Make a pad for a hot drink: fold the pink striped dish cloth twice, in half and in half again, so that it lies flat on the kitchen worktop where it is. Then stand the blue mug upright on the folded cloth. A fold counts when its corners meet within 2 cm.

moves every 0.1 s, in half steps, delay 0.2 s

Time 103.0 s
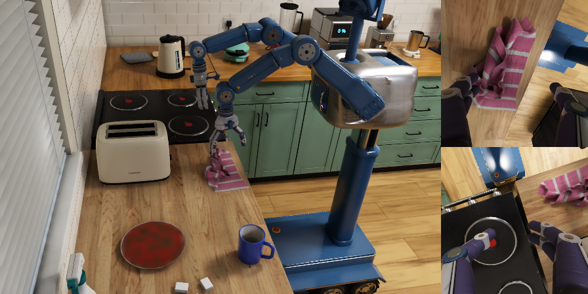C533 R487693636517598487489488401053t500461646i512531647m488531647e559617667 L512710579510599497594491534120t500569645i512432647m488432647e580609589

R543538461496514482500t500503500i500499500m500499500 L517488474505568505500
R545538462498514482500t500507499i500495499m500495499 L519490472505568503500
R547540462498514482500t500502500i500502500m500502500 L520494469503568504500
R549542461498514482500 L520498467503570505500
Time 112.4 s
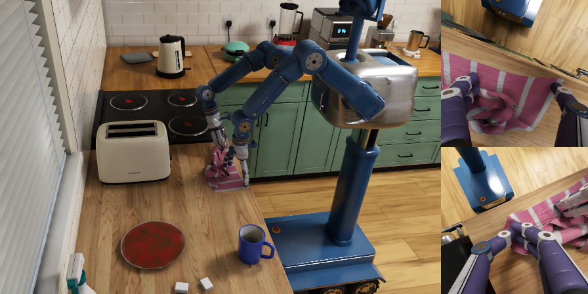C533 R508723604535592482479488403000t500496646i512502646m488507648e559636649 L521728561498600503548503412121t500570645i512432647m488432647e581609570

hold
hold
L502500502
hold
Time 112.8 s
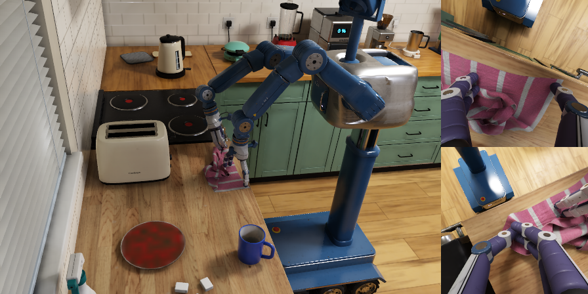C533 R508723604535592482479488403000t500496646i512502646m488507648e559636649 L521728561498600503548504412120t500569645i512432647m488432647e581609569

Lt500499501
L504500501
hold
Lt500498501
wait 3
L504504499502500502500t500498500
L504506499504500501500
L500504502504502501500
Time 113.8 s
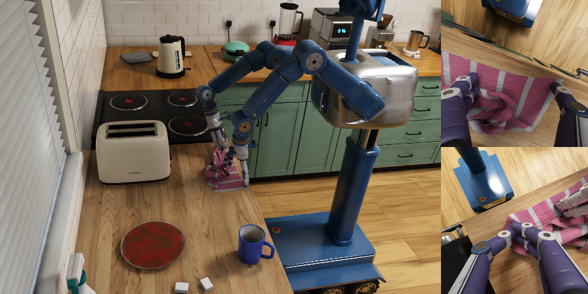C533 R508723604535592482479488403000t500496646i512502646m488507648e559636649 L521728561498600503548504412120t500569646i512432647m488432647e581609569

L497502507504506501500
L491502514507510503500
L488500519507510503500
L484500522505512503500
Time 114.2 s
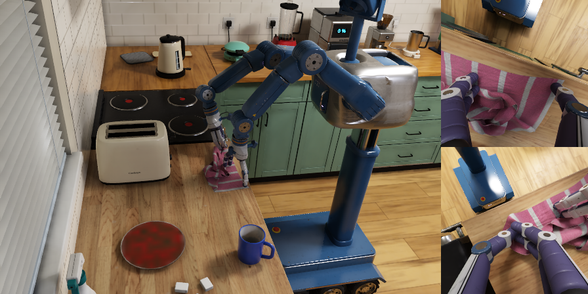C533 R508723604535592482479488403000t500496646i512502646m488507648e559636649 L520728561498600504545505411121t500571645i512432647m488432647e581609569

L484502522505514503500t500495502
L488502519504512501500t500494502
L491502516504508501500
L496502511t500494502
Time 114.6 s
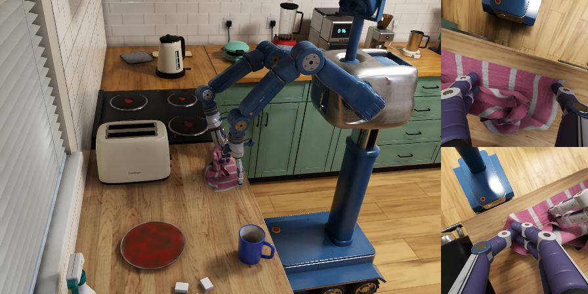C533 R508723604535592482479488403000t500496646i512502646m488507648e559636649 L517728565498600506537507407122t500572645i512432647m488432647e579611572

Lt500493502
L501502504502502502500
Lt500493502
hold
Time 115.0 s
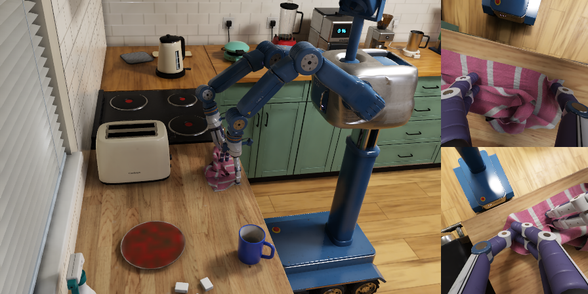C533 R508723604535592482479488403000t500496646i512502646m488507648e559636649 L515728567498600506535507407121t500570645i512432647m488432647e578611574

Lt500494502
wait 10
Lt500495502
L504504501
hold
Lt500496501
hold
hold
hold
Lt500497501
hold
hold
hold
Lt500498500
hold
hold
hold
hold
hold
hold
Lt500498501
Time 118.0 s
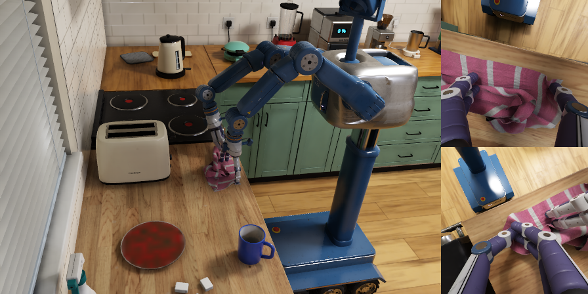C533 R508723604535592482479488403000t500496646i512502646m488507648e559636649 L515728567498600506535506406120t500569645i512432647m488432647e579611574

R522506508
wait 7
L505504503504506501500t500493501i500505500m500506500
L507504505504512501500t500488500i500511500m500512500
L507504505502514502500i500511500m500512500
L505504505502514502500t500489501i500511500m500511500
L507500503504514501500t500491501i500511500m500512500
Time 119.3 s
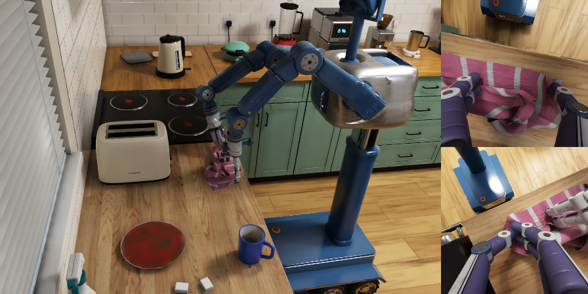C533 R508723604535592482479488403000t500496646i512502646m488507648e559636649 L516728567498600506531507405113t500567645i512437647m488437647e579611574

L510498498504514501500t500492501i500511500m500512500
L511496494502514500500t500492500i500511500m500512500
L513496493502512500500t500491500i500511500m500512500
L511496492t500491500i500511500m500512500
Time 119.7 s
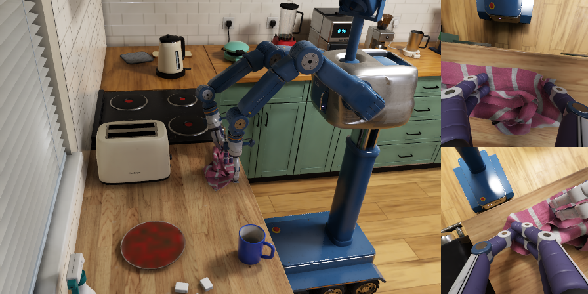C533 R508723604535592482479488403000t500496646i512502646m488507648e559636649 L517728567498600507520507402087t500557646i512452647m488453647e579610573

L507496493t500491500i500511500m500512500
L506496491t500491500i500512500m500512500
L506496491t500491500i500512500m500512500
L505498493500498500500t500490500i500513500m500512500
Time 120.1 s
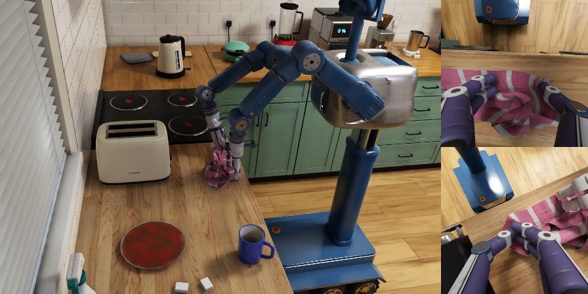C533 R507723603535592482479488403000t500496646i512502646m488507648e559636649 L518727565499600508516508402067t500548646i512463647m488465647e580610571

L505498493t500488500i500512500m500505500
L505498493500498500500t500488500i500506500m500505500
L505498493t500488500i500504500m500503500
L503498493498498500500t500488500
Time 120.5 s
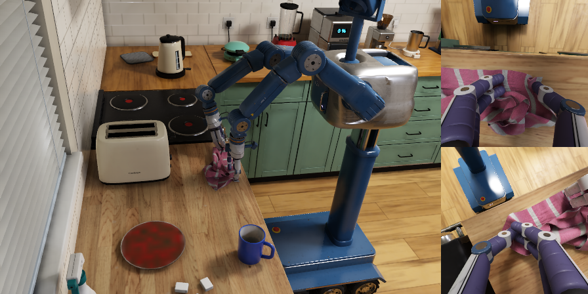C533 R507723603535592482479488403000t500496646i512502646m488507648e559636649 L518727563499600508517508402039t500534646i512478647m488478647e580610569

L503498493498496500500t500497499i500505499m500504499
L505498495t500494498i500511498m500509498
L505500493t500498499i500502499m500502499
L505500493500498500500t500493499i500503499m500503499
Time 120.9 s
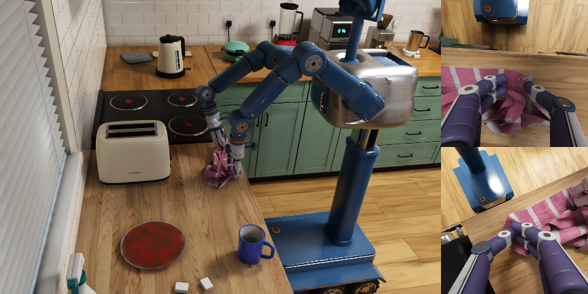C533 R507723603535592482479488403000t500496646i512502646m488507648e559636649 L518727561499600507519507402026t500524646i512481647m488481647e580610568

L505498493500496500500t500489497i500504498m500505498
L503498493500490500500
L500498492498484500500t500495499i500504499m500504499
L500500492498478500500t500500501i500501500m500501501
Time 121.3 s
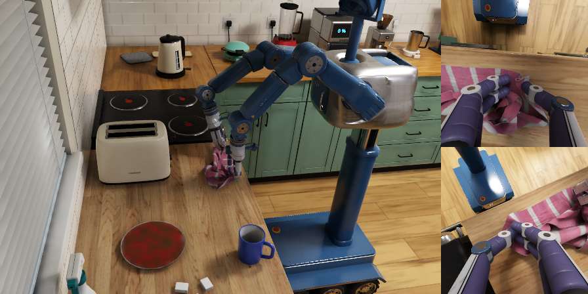C533 R507723603535592482479488403000t500496646i512502646m488507648e559636649 L519727560499600507521507402015t500518644i512486645m488486645e580610567

L500500492498478500500t500503502i500499501m500499501
L502500491500478500500t500503502m500498501
L503500493498478500500m500499501
L503500493498478498500t500502501i500499501m500499501
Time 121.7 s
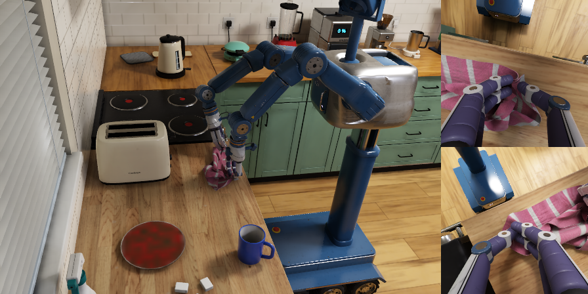C533 R507723603535592482479488403000t500496646i512502646m488507648e559636649 L518728558498600506536506407008t500514643i512489645m488489645e580610565

L503500493498480498500m500499501
L503498495498488498500i500499501
Lt500501501
hold
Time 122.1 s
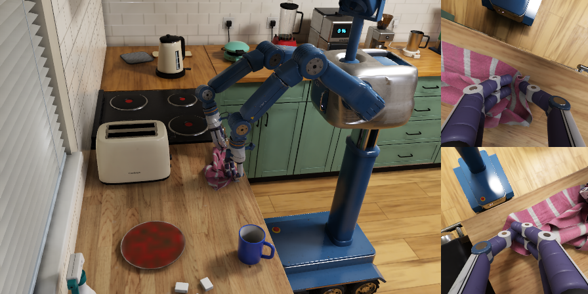C533 R507723603535592482479488403000t500496646i512502646m488507648e559636649 L518728556498600504548505413011t500516644i512488646m488487646e580611565

hold
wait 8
L506500499496492499500
L506502499493482497500t500497499i500503500m500502500
L504500499493478497500t500492497i500506498m500506498
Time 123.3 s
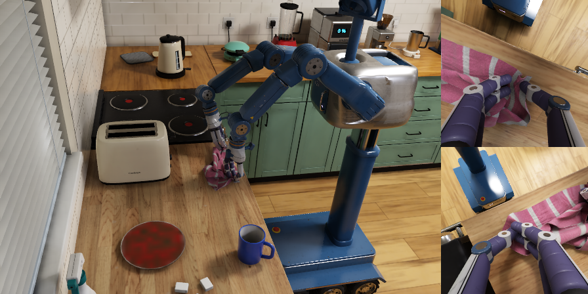C533 R507723603535592482479488403000t500496646i512502646m488507648e559636649 L518728556498600504550504413013t500517645i512488646m488487646e580611565

L504498501498482498500t500488496i500509497m500509497
L504498501500490500500t500489496i500509497m500509497
Lm500507498
Lt500495498i500505499m500505499
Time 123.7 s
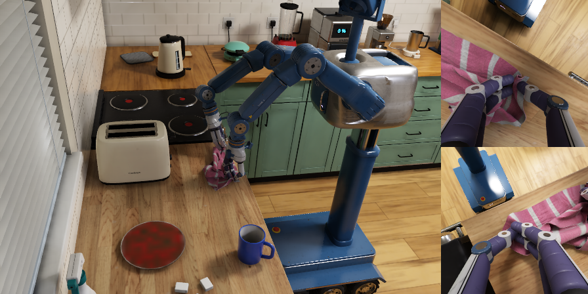C533 R507723604535592482479488403000t500496646i512502646m488507648e559636649 L518728556500600500561500421000t500509643i512494644m488493644e580611567

L504496499t500494498i500505498
Li500506498m500505499
L504494499m500505498
L506488499t500493497m500506498
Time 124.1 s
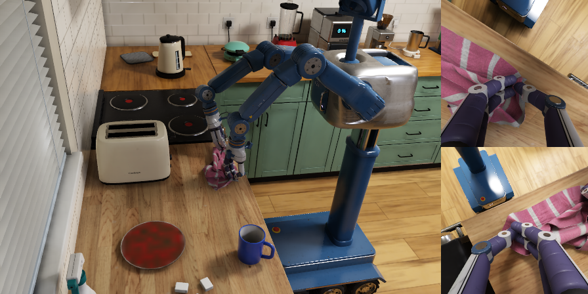C533 R507723603535592482479488403000t500496646i512502646m488507648e559636649 L518728555500600500562500421000t500508643i512495645m488495644e580611567

L509482496i500506498
L511478492
L512476489
L511482492t500492497
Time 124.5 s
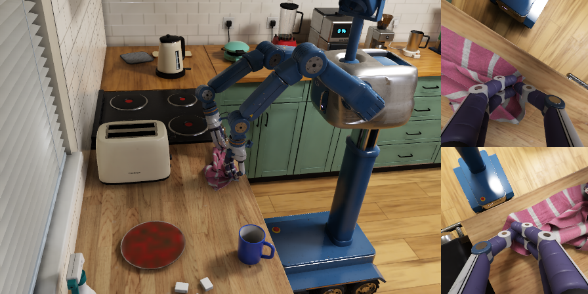C533 R507723603535592482479488403000t500496646i512502646m488507648e559636649 L519726555500600500562500421000t500508643i512496645m488495645e581609566

Li500507497
hold
L502498502m500507497
Lt500492496
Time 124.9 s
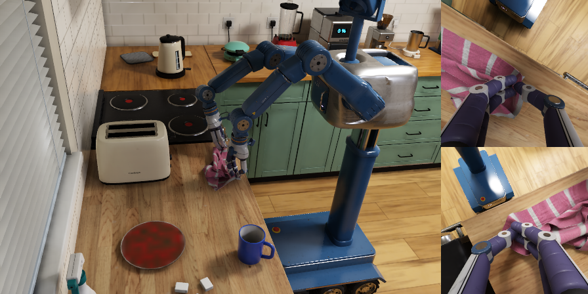C533 R508723603535592482479489403000t500496646i512502646m488507648e559636649 L520723553500600500562500421000t500507643i512496645m488495645e583608565

hold
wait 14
R524504509 L504496501
R524496509e480548510 L504488501e473526497
R524480509e480534510 L504472499e473510497
